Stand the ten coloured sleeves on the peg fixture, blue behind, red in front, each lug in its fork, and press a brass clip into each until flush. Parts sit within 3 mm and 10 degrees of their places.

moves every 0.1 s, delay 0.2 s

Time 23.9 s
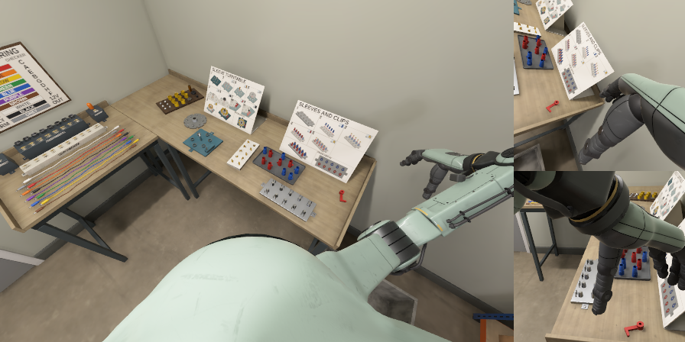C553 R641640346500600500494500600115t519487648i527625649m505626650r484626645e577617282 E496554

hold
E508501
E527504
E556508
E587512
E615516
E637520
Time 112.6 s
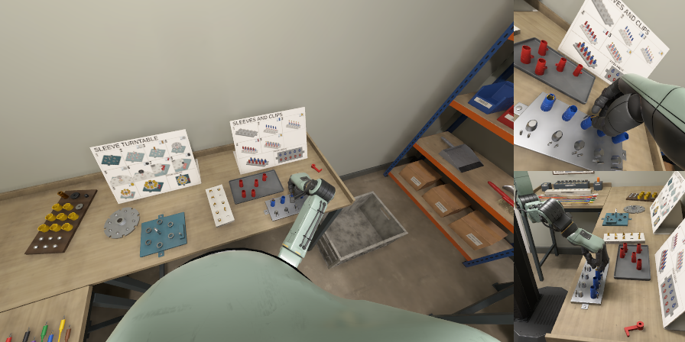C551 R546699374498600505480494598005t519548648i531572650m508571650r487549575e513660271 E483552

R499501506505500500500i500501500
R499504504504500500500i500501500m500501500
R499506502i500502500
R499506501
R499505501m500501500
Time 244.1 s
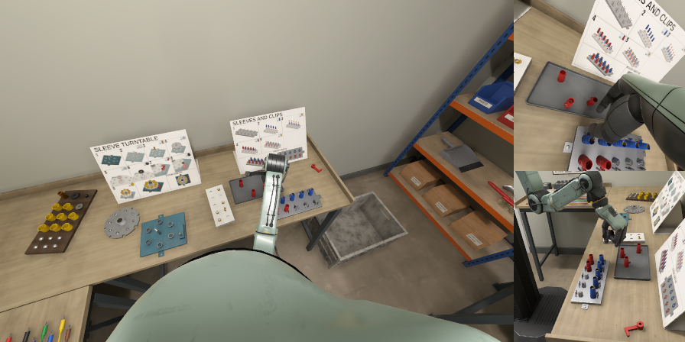C551 R511689378500598480496520598014t520533649i520580650m508552589r486549579e503658280 E483552

R478505507510462506500
R480508505510466506500
R483511505509472506500
R489515503506483504500
R495516501503492503500
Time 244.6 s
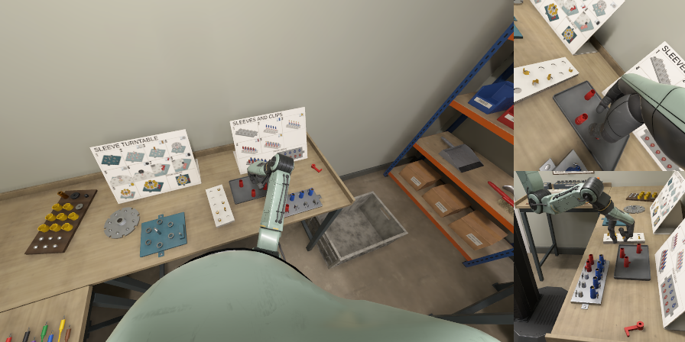C551 R500692382501600498432502573014t520533649i520580650m508553589r486549579e505656284 E483552

R498511499
hold
R500501499501500500500
R500500500
R499500500500500500500
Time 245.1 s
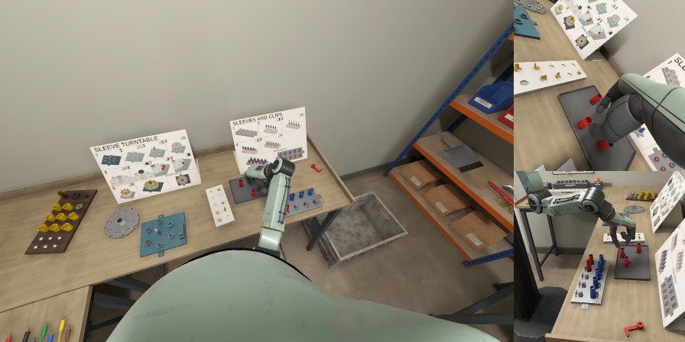C551 R497698383497600502424497564014t520533649i520580650m508553589r486549579e506656284 E483552

hold
R500500500
R499504499
R497510498
R496515498
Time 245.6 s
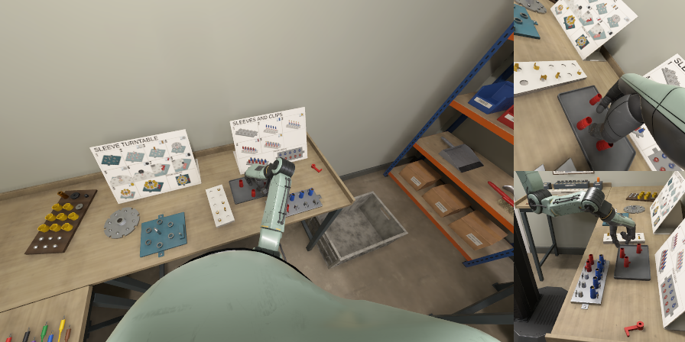C551 R497698383497600503424496564014t520533649i520580650m508553589r486549579e506656284 E483552

R498516499
R499516499
R500514500
R500509500
R500503500
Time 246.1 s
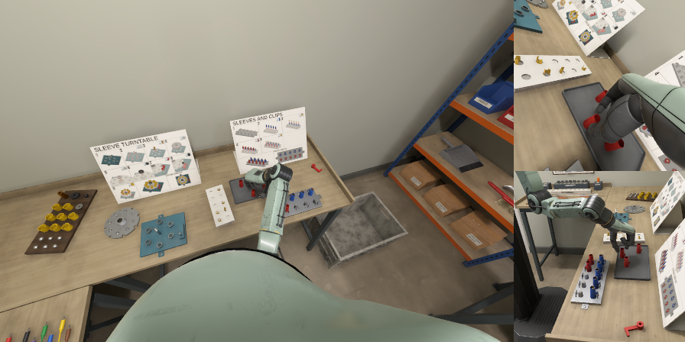C551 R496706382497600502423497564014t520533649i520580650m508553589r486549579e505657282 E483552

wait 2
Rt500504500i500497500
Rt500506499i501496500
hold
Rt499505500i500496500
Rt500503500i500496500
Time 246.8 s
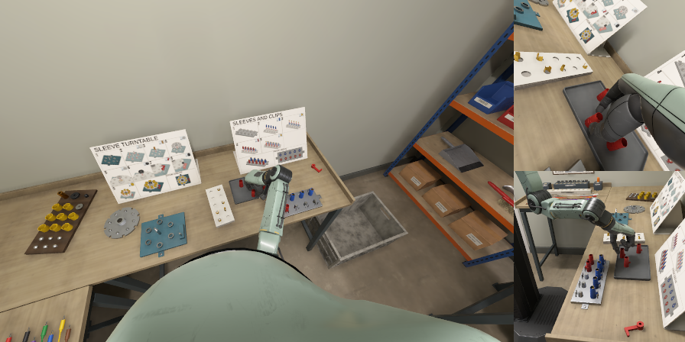C551 R496708382497600502424496564010t520536649i521578650m508553589r486549579e505657282 E483552

Rt500503500i500496500
Rt500501499i500498499
R500499500t501505498i501494498m500500497r500500498
R500492500t501508497i501492497m500500496r500500496
R500481500t501508498i501493498
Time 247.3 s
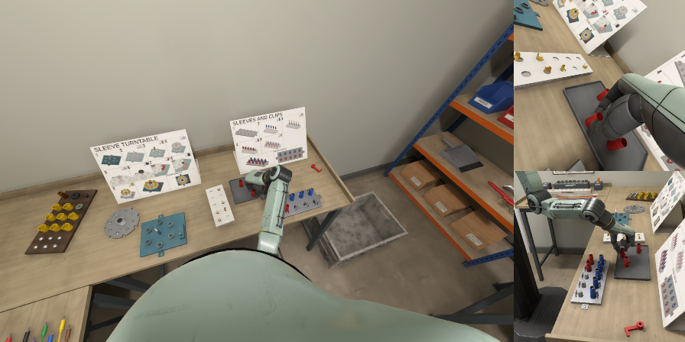C551 R496707382497600503424496564006t519539649i521574650m508553589r486549579e505657282 E483552

R501469500t501508498m500500496r500500497
R503461500499503499500m500500496r500500497
R514459500494515498500r500500497
R526462499490527496500m500500496r500501497
R533473499489534496500r500501497
